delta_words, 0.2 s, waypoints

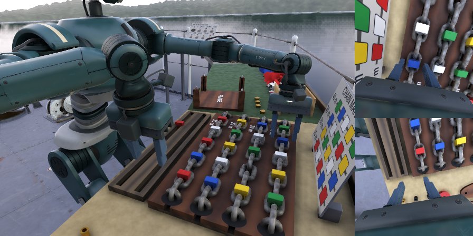R -66 265 405, 8 98 19, 91 1 -42, 50. L 309 348 622, -9 98 -18, -90 0 43, 48. Base. Camera 399, -1 41 91, 100 3 0

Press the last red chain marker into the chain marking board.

R right 1 away 7 L left 1 up 39 away 5 tipaway 0 open 1 B500500500
